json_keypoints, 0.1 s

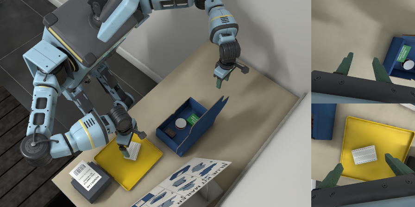R 442 -226 94, 17 6 -98, 36 -93 0, 108. L 601 251 151, 9 0 -100, -10 -99 -1, 50. Base. Camera 822 -627 1330, -29 43 -86, 80 60 3
{"right": {"points": [421.9, -234.0, 212.1, 419.0, -166.5, 94.0, 464.8, -286.0, 94.0]}, "left": {"points": [590.3, 251.6, 270.6, 597.3, 216.4, 150.8, 604.5, 286.5, 151.4]}, "base": [0.0, 0.0, 0.000]}

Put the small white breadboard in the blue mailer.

{"right": {"points": [422.5, -237.0, 172.1, 419.0, -169.5, 54.1, 465.9, -288.6, 53.9]}, "left": {"points": [590.6, 251.4, 270.2, 597.6, 216.2, 150.4, 604.8, 286.3, 151.0]}, "base": [0.0, 0.1, 0.000]}
